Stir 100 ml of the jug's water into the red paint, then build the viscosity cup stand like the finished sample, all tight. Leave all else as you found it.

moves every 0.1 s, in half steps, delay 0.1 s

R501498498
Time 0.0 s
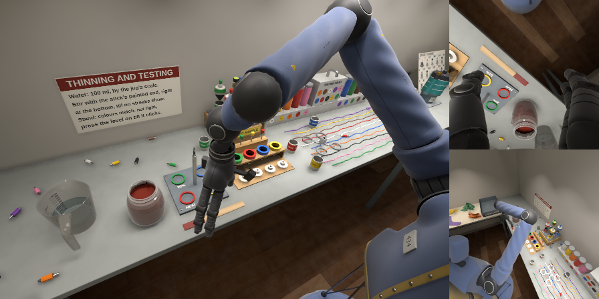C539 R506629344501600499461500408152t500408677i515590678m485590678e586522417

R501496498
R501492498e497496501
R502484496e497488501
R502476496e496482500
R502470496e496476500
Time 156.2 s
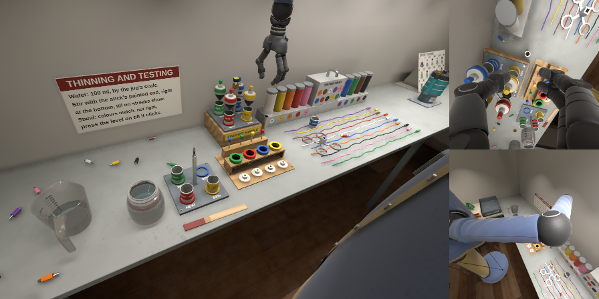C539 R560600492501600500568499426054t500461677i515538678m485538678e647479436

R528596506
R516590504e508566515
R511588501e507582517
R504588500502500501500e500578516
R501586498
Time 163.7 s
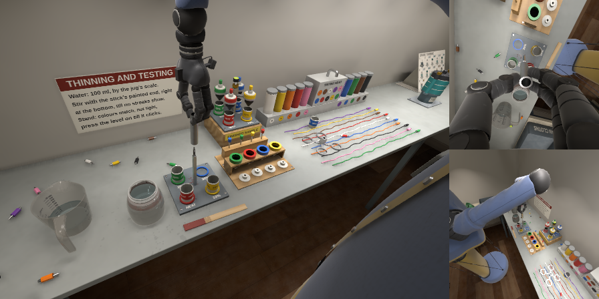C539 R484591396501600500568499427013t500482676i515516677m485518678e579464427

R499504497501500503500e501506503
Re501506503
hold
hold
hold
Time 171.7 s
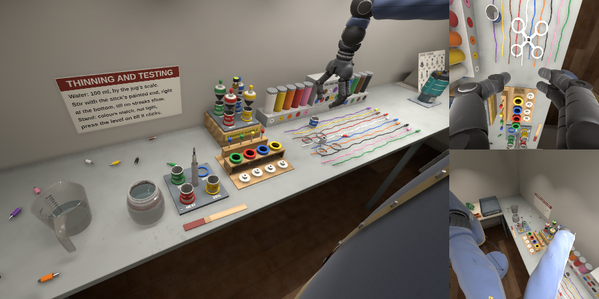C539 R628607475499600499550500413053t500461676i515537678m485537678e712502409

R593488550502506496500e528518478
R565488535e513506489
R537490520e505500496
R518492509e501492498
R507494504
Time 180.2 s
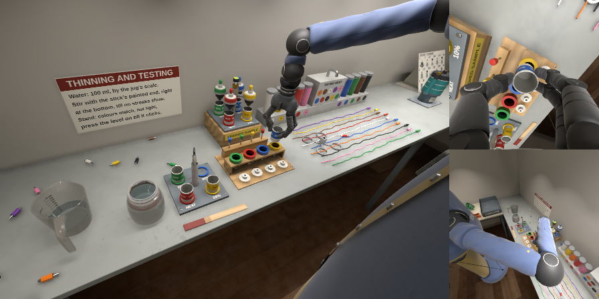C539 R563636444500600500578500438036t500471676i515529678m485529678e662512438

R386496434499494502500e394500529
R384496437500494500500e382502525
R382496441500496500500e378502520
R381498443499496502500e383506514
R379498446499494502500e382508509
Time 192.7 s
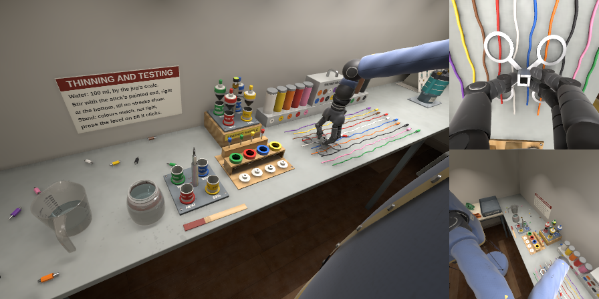C539 R642665478499600500546500411020t500479677i515521678m485520678e709524413

Rt500516494i500489496m500490497
R498494495t500515494m500489496
R491492491t500510496i500491497m500493497
R483492489m500493498
R478494486t500508497i500490496m500499500
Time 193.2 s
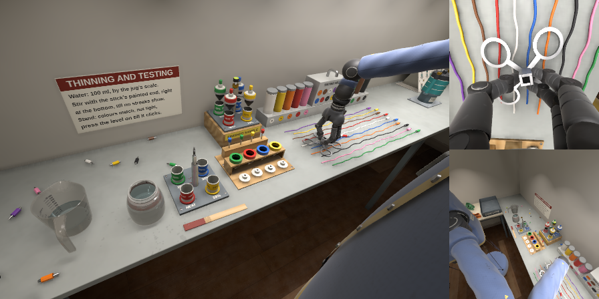C539 R640664477499600500546500411013t500482676i515522678m485515676e709524413

R475484484
R475464484501500498500e494488506
R457448475t500509497i500488496
R425442457t500511496i500487496m500498499
R401442447t500512495i500486495m500497499
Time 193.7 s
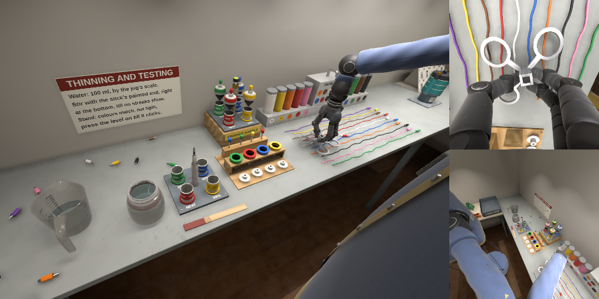C539 R629655471500600501546501411013t500483676i515522678m485515676e707521414

R394440443i500485495
R394440443t500512495m500496499
R395442441i500484495
R395442441e443474538
R395442441e433470541
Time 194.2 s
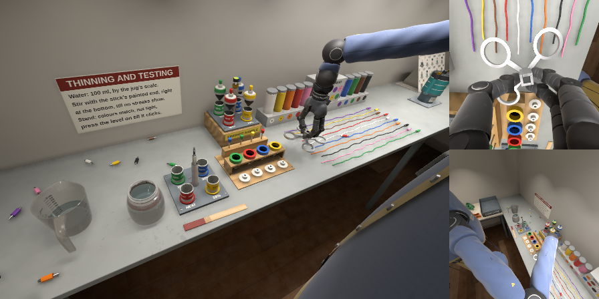C539 R602641457500600501546501411012t500483675i515522678m485514676e696517423

R393444442e433474541
R392450439e421480541
R391456441e414480542
R389460440e407482541
R388464437e407480538
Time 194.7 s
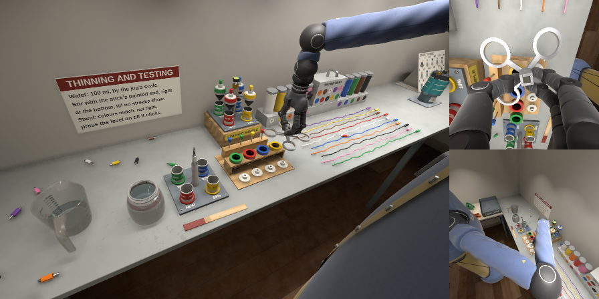C539 R573629442501600501546500411012t500483675i515522678m485514676e673510434

R388466437e404484535
R388464437499500502500e395480530
R388466437i500483494m500498500e388476526
R388466437e380452520
R388466437e383454514
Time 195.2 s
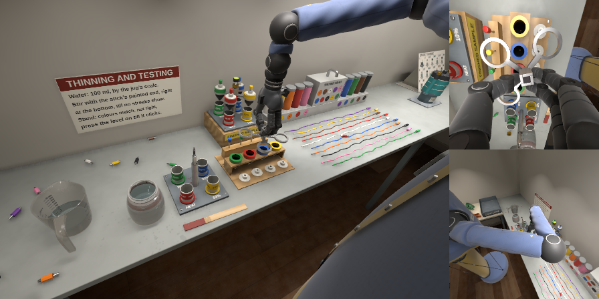C539 R543621426501600500546500411012t500483676i515522678m485514677e642502442

R388462437e386468509
R390464438e384480504
R392464439e387478498
R392466439e386452488
R392468439e383446480
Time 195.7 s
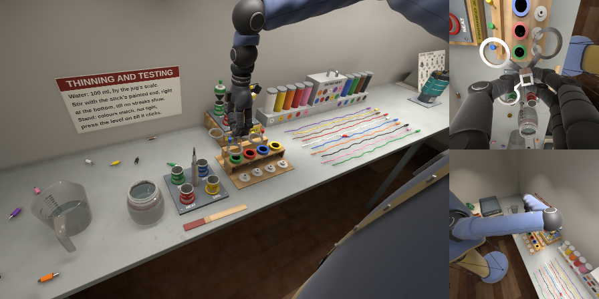C539 R514612411501600500546500411012t500483676i515522678m485514677e609492442

R390470438e383466478
R391478437e385470472
R394482440e388456463
R416490453e412472469
R454506471e455502487
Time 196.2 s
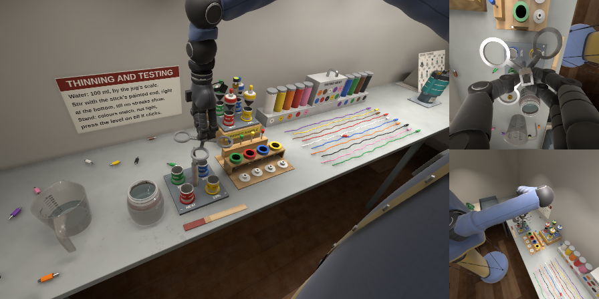C539 R486607396501600500546500411012t500483676i515522678m485514677e578481433

R487518491e486520501
R500516500e500516504
R501506498t500511496i500482493m500499499
R498500495
hold
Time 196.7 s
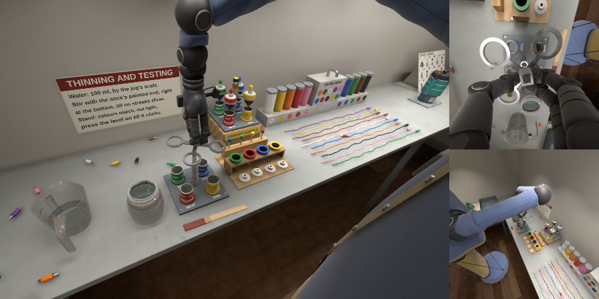C539 R484611395500600500546500411012t500483676i515521678m485514676e575483433

hold
hold
hold
hold
R501498498
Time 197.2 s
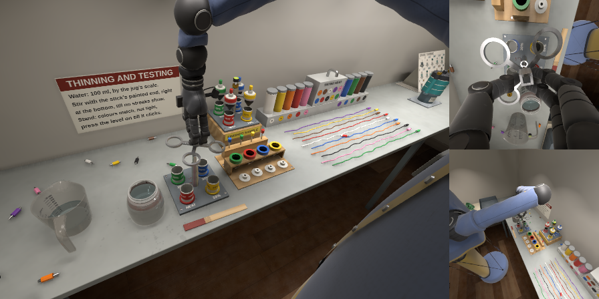C539 R484611395500600500546500411012t500483676i515521678m485514676e576483433

hold
hold
hold
R499504497498512499500
R498514499496524500500
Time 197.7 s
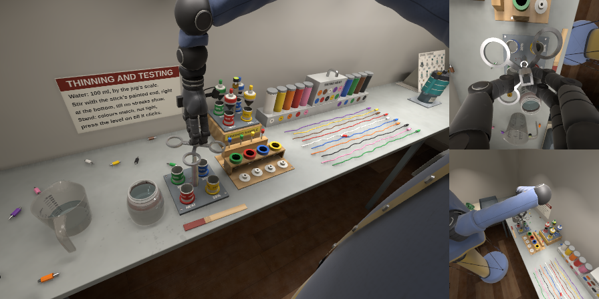C539 R484611395500600499544499410012t500483676i515521678m485514676e576484433

R498526499496524500500
R500536500498516499500
R499542497498508499500
R500544496i500482493m500500501
R502536496
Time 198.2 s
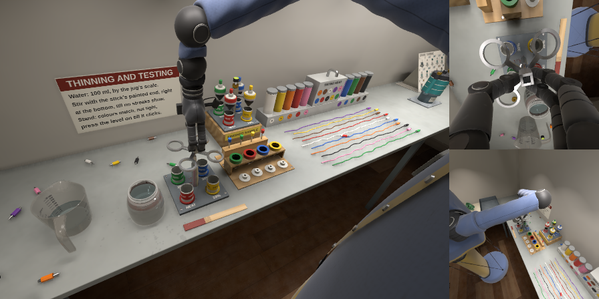C539 R484621396501600497531497405012t500483676i515521678m485514676e575492435

R503526495
R505520496
R505520496e496510500
Re496508500
hold
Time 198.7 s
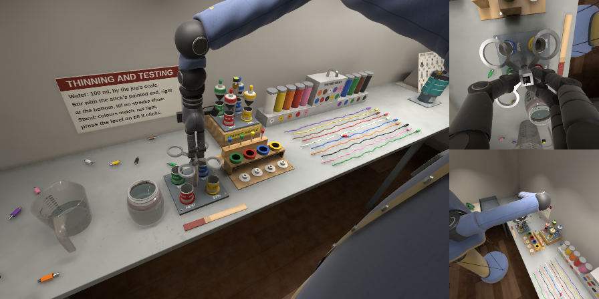C539 R483627396500600497531497405012t500483676i515521678m485513677e574495435

hold
hold
hold
hold
hold
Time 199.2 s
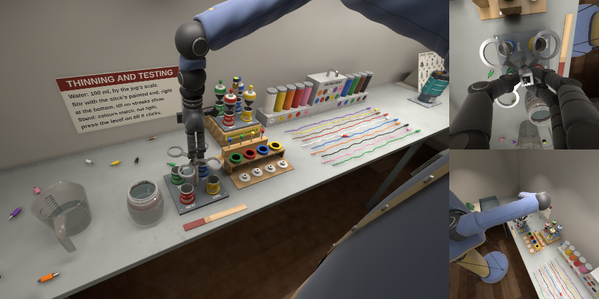C539 R483627396500600497531497405012t500483676i515521678m485513677e574495436

R505512496498502495500
R501522498497506489500
R498526499495506488500
R499526497497504489500
R501520498
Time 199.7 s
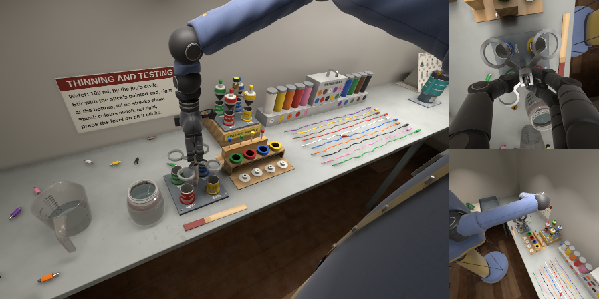C539 R483632396506600494527492404012t500483676i515521678m485514677e569499434

R502514496499500497500
R504506497
hold
hold
hold
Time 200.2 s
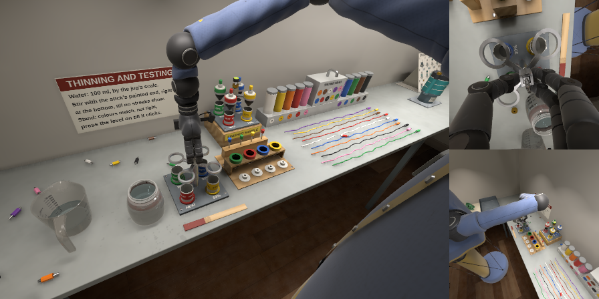C539 R483633396507600493526492404012t500483676i515521678m485514677e568500434

hold
R502500496t500508497i500486495
R502498496t500503499i500495498
Rt500499500i500501500m500501500
R502494496t500498500i500502500m500502500
